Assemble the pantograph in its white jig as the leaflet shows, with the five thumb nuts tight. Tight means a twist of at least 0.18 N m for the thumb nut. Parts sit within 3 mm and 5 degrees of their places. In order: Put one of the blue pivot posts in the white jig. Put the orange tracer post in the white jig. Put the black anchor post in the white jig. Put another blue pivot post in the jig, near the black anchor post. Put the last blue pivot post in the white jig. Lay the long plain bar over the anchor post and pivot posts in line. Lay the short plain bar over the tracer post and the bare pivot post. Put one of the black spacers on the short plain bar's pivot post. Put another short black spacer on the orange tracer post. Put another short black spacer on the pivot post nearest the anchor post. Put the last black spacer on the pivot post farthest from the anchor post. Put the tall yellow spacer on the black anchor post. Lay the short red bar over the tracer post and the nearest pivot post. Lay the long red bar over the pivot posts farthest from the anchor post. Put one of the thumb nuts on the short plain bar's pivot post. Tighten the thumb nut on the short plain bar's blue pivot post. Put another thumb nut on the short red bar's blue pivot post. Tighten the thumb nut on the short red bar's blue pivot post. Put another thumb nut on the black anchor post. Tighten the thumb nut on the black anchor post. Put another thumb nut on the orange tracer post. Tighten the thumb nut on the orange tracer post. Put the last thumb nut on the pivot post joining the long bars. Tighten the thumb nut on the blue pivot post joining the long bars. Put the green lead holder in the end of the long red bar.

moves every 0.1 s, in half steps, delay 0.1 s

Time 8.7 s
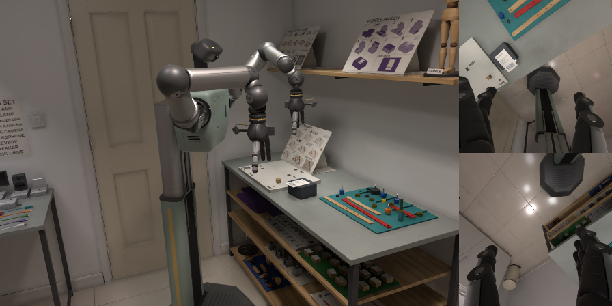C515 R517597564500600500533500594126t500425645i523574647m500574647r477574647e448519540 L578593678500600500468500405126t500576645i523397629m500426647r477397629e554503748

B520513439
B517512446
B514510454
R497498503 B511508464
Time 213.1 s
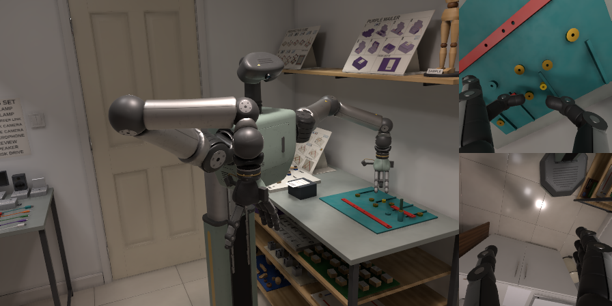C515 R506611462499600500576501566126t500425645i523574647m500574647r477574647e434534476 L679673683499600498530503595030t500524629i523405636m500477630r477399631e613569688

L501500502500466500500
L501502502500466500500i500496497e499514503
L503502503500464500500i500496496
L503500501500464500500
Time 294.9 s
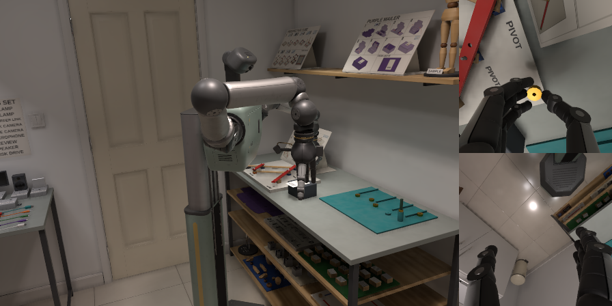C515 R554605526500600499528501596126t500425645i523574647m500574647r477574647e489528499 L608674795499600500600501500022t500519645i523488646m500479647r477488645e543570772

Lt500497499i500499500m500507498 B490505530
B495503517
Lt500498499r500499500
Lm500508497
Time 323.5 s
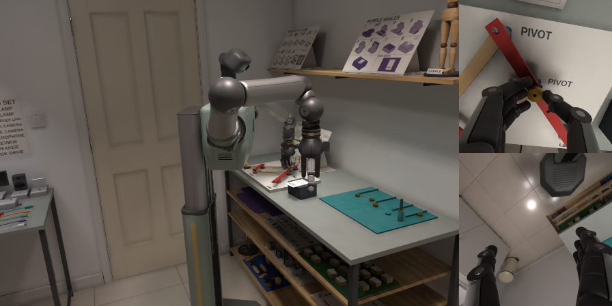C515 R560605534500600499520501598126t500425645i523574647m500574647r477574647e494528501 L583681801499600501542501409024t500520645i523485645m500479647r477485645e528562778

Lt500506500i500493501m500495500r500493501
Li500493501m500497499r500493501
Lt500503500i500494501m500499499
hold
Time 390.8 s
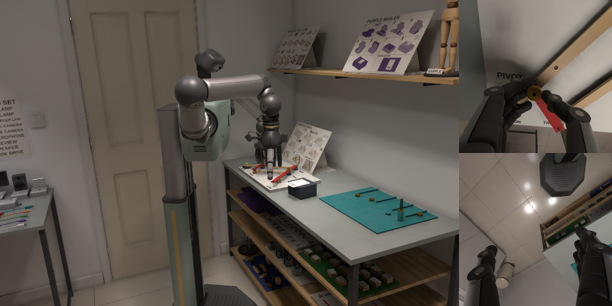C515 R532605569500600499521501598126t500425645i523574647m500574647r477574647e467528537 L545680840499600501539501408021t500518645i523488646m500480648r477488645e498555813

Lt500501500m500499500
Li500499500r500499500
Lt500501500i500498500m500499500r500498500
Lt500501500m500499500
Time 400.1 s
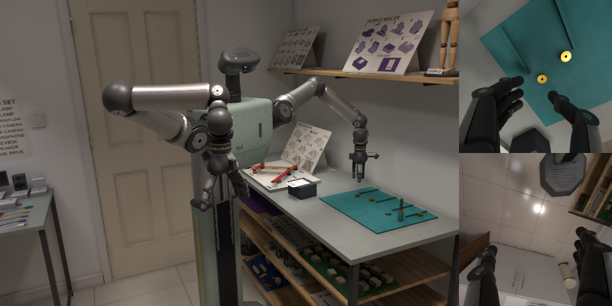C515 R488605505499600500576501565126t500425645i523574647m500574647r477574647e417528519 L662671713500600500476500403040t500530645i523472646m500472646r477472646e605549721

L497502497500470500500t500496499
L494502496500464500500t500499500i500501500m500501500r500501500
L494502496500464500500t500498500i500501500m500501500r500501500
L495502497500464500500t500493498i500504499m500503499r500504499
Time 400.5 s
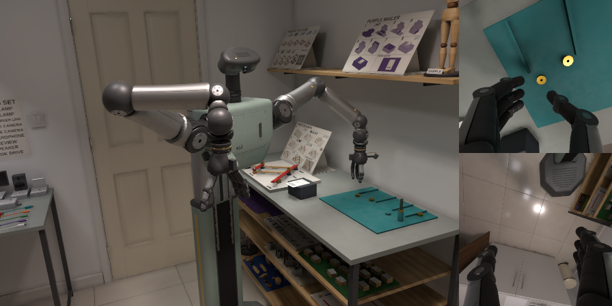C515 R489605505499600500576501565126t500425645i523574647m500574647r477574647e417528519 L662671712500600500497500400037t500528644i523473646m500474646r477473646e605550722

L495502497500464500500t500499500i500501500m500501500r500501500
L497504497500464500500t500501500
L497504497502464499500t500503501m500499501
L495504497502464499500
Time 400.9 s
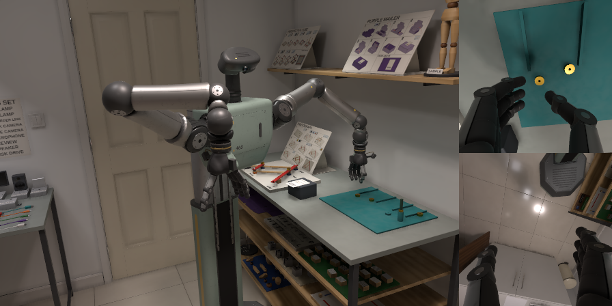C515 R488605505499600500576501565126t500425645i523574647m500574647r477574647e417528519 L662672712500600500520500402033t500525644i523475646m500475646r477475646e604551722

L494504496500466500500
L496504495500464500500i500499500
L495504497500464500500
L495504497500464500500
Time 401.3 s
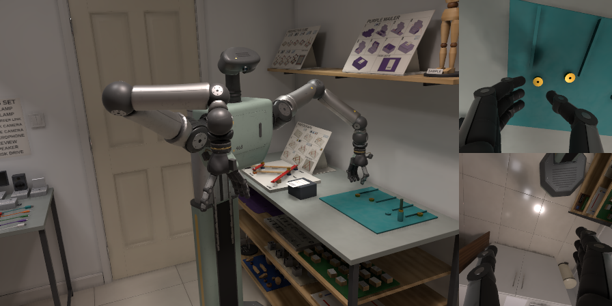C515 R488605505499600500576501565126t500425645i523574647m500574647r477574647e417528519 L661674711500600501549501413036t500527645i523474646m500474647r477475646e605553722

L497504497499466498500
L497506497499466498500e497510505
L495506497500464500500
L495508497500464500500
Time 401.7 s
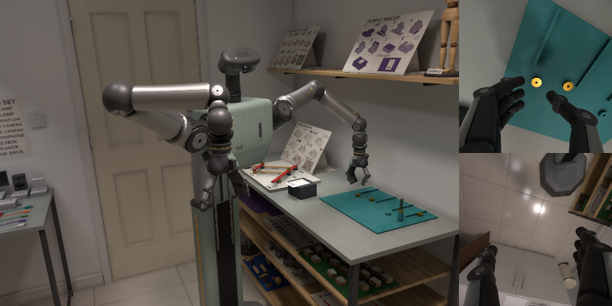C515 R488605505499600500576501565126t500425645i523574647m500574647r477574647e417528519 L661676710501600500570500429036t500527645i523474646m500474647r477475646e604555723

L495508497500464500500
L495510497500464500500
L495512497500466500500
L497514497500468500500
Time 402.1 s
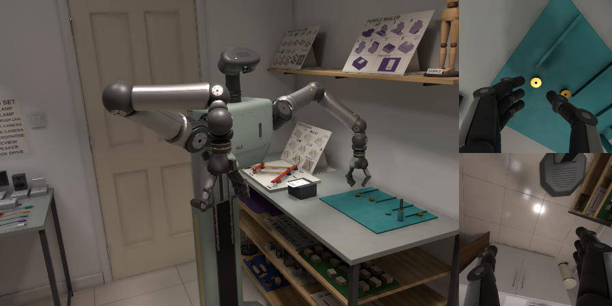C515 R488605505499600500576501565126t500425645i523574647m500574647r477574647e417528519 L660678710500600501587500450036t500527645i523474646m500474647r477475646e605556723

L497516497500470500500
L497524497500478500500
L497528497500486500500
L496518499
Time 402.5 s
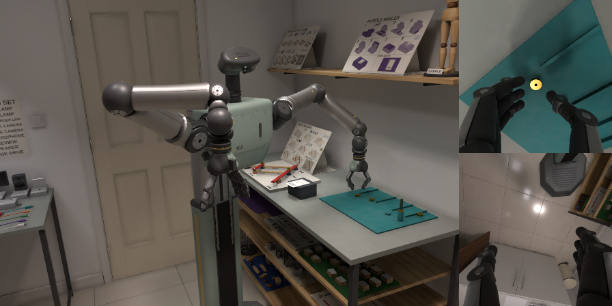C515 R488605505499600500576501565126t500425645i523574647m500574647r477574647e417528519 L660682709500600501594500467036t500527645i523474646m500474647r477475646e606559723

L497504503
L498498501
hold
hold
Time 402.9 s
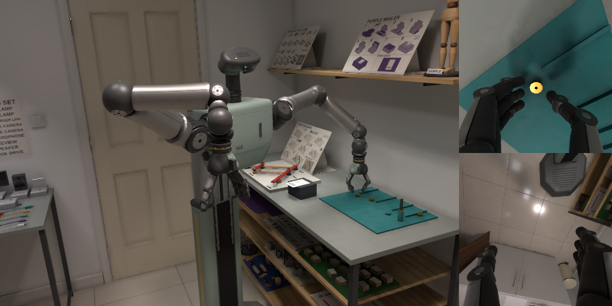C515 R488605505499600500576501565126t500425645i523574647m500574647r477574647e417528519 L660685709500600501595500469036t500527645i523474646m500474647r477475646e607560722

hold
hold
L497498499
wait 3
L498514501
L498528501
L497530499
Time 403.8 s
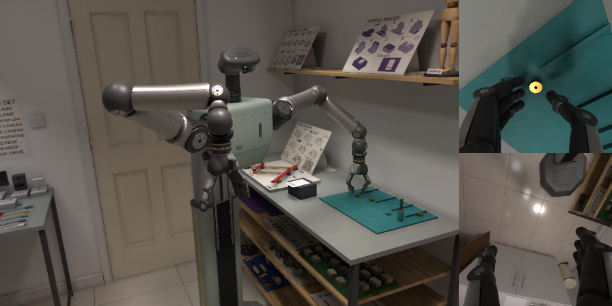C515 R488605505500600500576501565126t500425645i523574647m500574647r477574647e417528519 L660686709500600501595500469036t500527645i523474646m500474647r477475646e607561722

L498522501502498499500
L498514501
L496504501
L496500501
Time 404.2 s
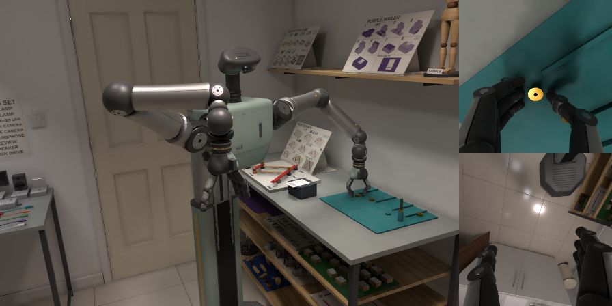C515 R489605505499600500576501565126t500425645i523574647m500574647r477574647e417528519 L660691709500600502595500470036t500527645i523474646m500474647r477475646e609564720

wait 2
Lt500499500i500501500m500502500r500501500
Lt500495500i500505500m500505500r500504500
Lt500492500i500508500m500505500r500508500
Lt500496500i500505500m500505500r500504500
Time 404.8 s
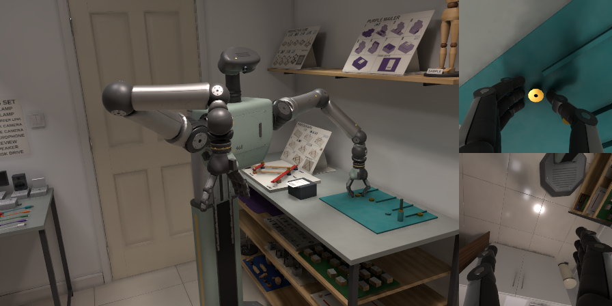C515 R488605505499600500576501565126t500425645i523574647m500574647r477574647e417528519 L660692709500600502595500470031t500525645i523476646m500477647r477476646e609564720

Lt500496500i500505500m500505500r500504500
Lt500496500i500504500m500505500r500504500
Lt500496499i500501500m500501499r500501500
Lt500492497i500503499m500503498r500503499
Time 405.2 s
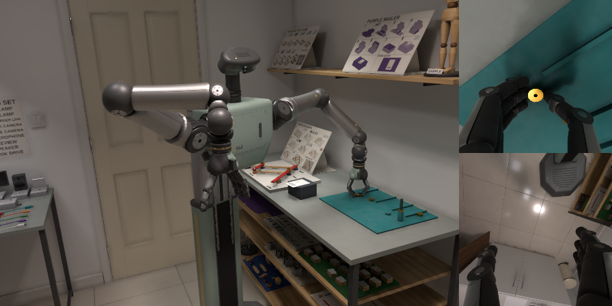C515 R488605505499600500576501565126t500425645i523574647m500574647r477574647e417528519 L660692709500600502595500470023t500521645i523482646m500481647r477482646e609564720

Lt500488495i500504498m500506497r500504498
Lt500490496
L497496499t500491497i500504499m500510497r500504499
L497488499t500493498m500511497
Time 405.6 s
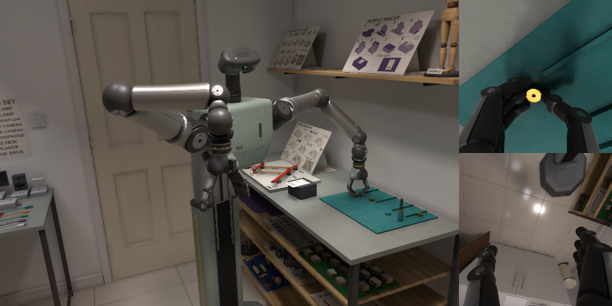C515 R488605505499600500576501565126t500425645i523574647m500574647r477574647e417528519 L660692709500600502595500470021t500517643i523485645m500479647r477485645e609564720

L498476501m500512497
L498460501r500501500
L498446501t500493498i500501500r500501500e482480514
L496436501m500513496
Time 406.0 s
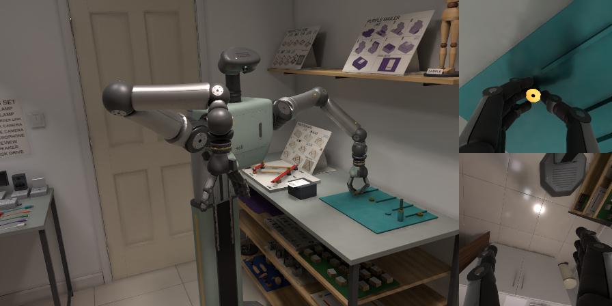C515 R489605505499600500576501565126t500425645i523574647m500574647r477574647e417528519 L660686709500600502595500470020t500516643i523488645m500479647r477487644e607560722

L496434501
L498444501
L500458500
L497476499
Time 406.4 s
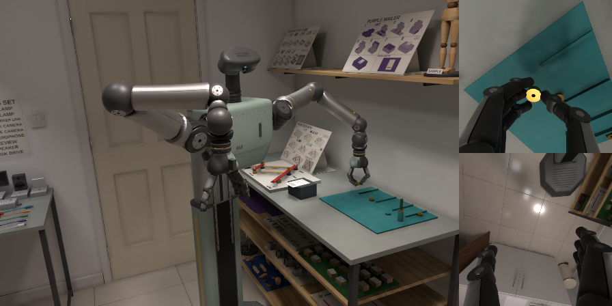C515 R488605505499600500576501565126t500425645i523574647m500574647r477574647e417528519 L660673708500600501595500470020t500516644i523488645m500479647r477488644e603555725

hold
hold
hold
B498501503
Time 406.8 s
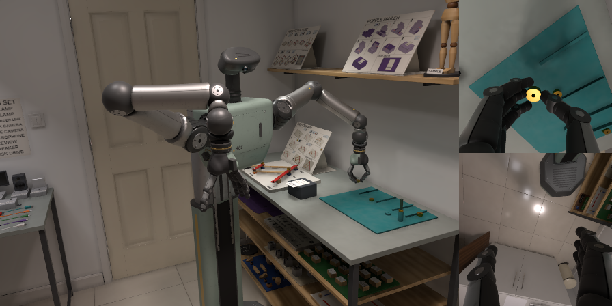C515 R488605505499600500576501565126t500425645i523574647m500574647r477574647e417528519 L660672708500600501595500470020t500516644i523488645m500479647r477488644e602554725

B492503512
B484506524
B475508537
B468511549
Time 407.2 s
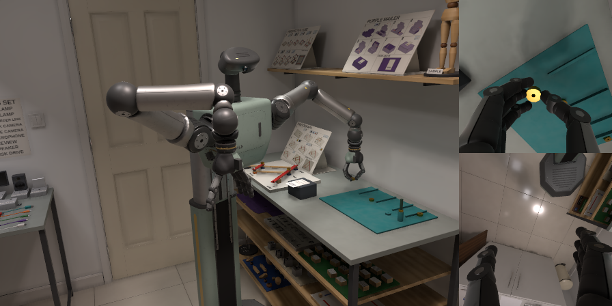C515 R495605510499600500571500570126t500425645i523574647m500574647r477574647e422528520 L652671725500600502597501477020t500516644i523488645m500479647r477488644e593554738

B461513559
B456514566
B452514572
B450515576
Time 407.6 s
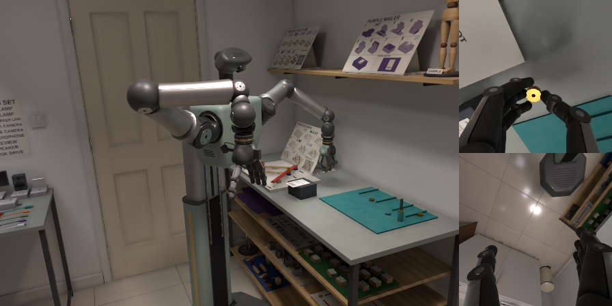C515 R508605529500600499559501581126t500425645i523574647m500574647r477574647e432528524 L628672766500600501600500493020t500516644i523488645m500479647r477488644e572554764

B450515576
B452515574
B454514571
B458513563
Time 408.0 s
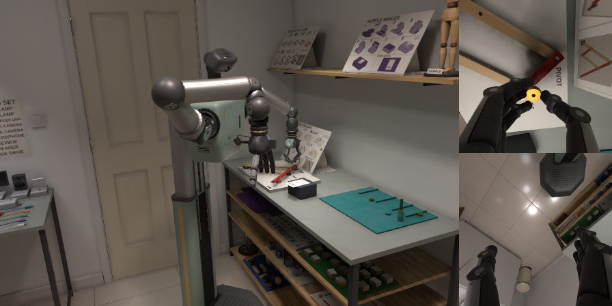C515 R522605558500600499536501593126t500425645i523574647m500574647r477574647e452528537 L578672818500600501598500518020t500516644i523488645m500479647r477488644e520554805

B464512555
B471510545
B478507534
B486505521
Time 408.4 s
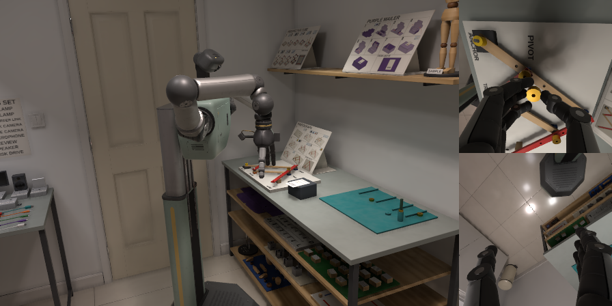C515 R526605576500600499523501597126t500425645i523574647m500574647r477574647e461528545 L546672841500600501595500532020t500516644i523488645m500479647r477488644e490554820

hold
hold
hold
hold
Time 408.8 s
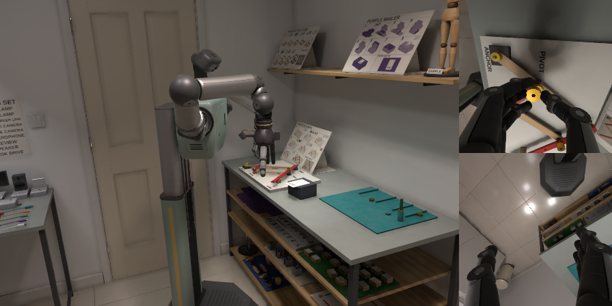C515 R528605577500600499522501598126t500425645i523574647m500574647r477574647e461528546 L543671843499600501594500533020t500516644i523488645m500479647r477488644e487554822

hold
hold
hold
Lt500494498m500513496
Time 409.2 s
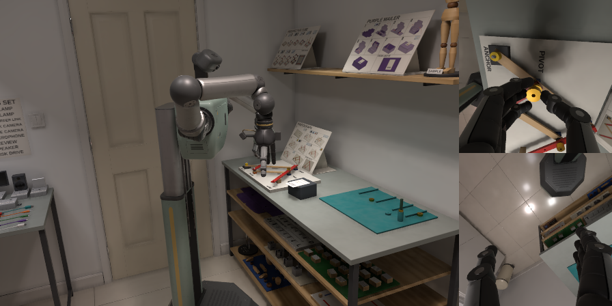C515 R527605578500600499522501598126t500425645i523574647m500574647r477574647e461528546 L543672843499600501594500533020t500516644i523488645m500479647r477488644e487554822

hold
hold
L486496502500488500500
L474494504500476500500
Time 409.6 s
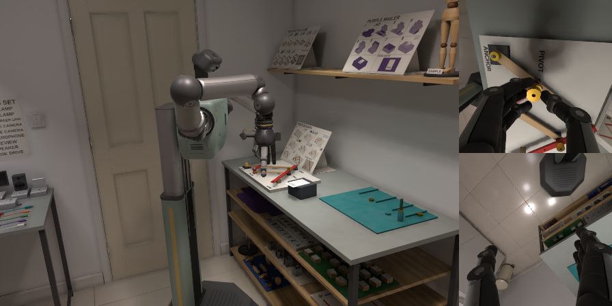C515 R527605577500600499522501598126t500425645i523574647m500574647r477574647e461528546 L543672843499600501594500534020t500517644i523488645m500479647r477488644e487554822

L468494504500468500500
L466496505499466498500
L465498507499466498500t500494498
L465498507500464500500
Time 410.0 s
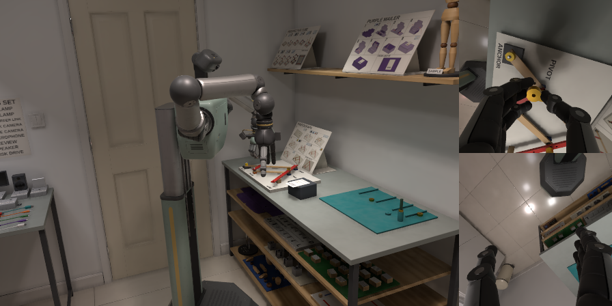C515 R527605577500600499522501598126t500425645i523574647m500574647r477574647e461528546 L535671845500600501582500558020t500517644i523488645m500479647r477488644e482551821

L466498505500464500500
L465498507500464500500
L463498508500464500500
L465498507500466500500
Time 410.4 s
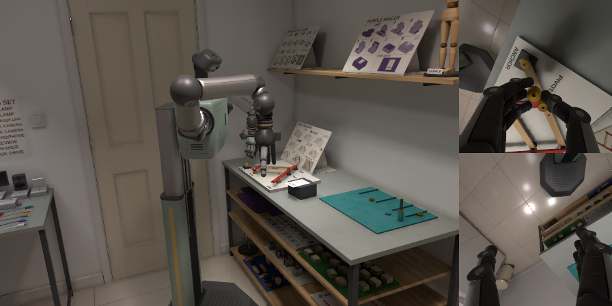C515 R527605577500600499522501598126t500425645i523574647m500574647r477574647e461528546 L528671847499600501563500578020t500517644i523488645m500480647r477488644e477550821

L465500507500466500500e474502498
L466504505500464500500
L468508504500466500500
L470510506500470500500
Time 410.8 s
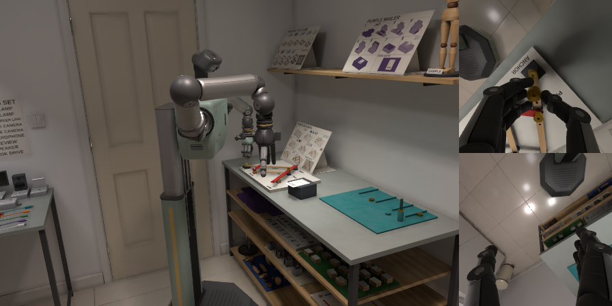C515 R527605577500600499522501598126t500425645i523574647m500574647r477574647e461528546 L522672848499600501543499590020t500517644i523488645m500480647r477488644e473550820

L478520503500480500500
L488526502500488500500
L494518500
hold
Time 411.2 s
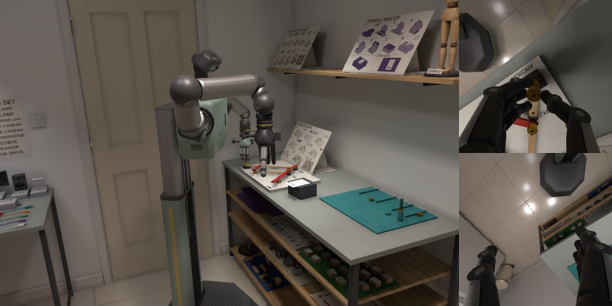C515 R527605577500600499522501598126t500425645i523574647m500574647r477574647e462528546 L518677849499600501531500595020t500517644i523488645m500480647r477488644e472552821

hold
hold
hold
hold
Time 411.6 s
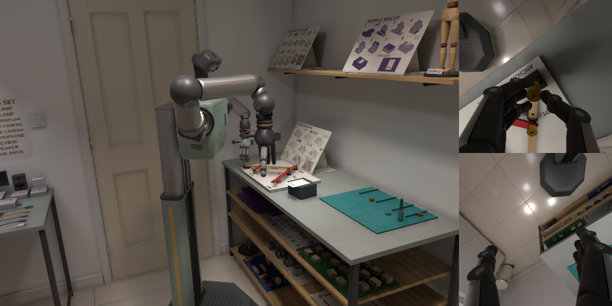C515 R527605577500600499522501598126t500425645i523574647m500574647r477574647e462528546 L518677849499600501531500595020t500517644i523488645m500480647r477488644e472552821

L496498499
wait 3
L500500500
L500504500
L499506498
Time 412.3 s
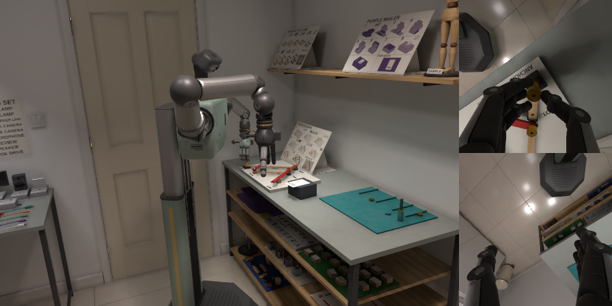C515 R527605577500600499522501598126t500425645i523574647m500574647r477574647e462528546 L518678849499600501531500595020t500517644i523488645m500480647r477488644e473552821

L497506499501500497500
L497506499
L497504499
L497502499
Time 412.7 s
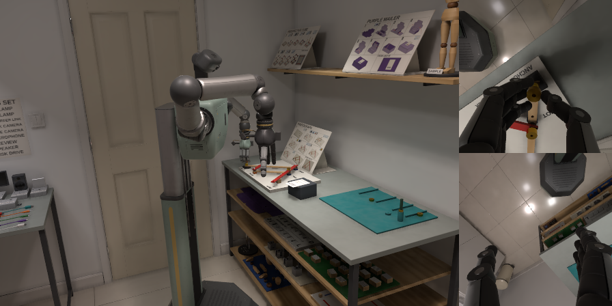C515 R527605577500600499522501598126t500425645i523574647m500574647r477574647e462528546 L518679849500600501531499595020t500517644i523488645m500480647r477488644e473553821

Lt500495499
hold
hold
L498500501
hold
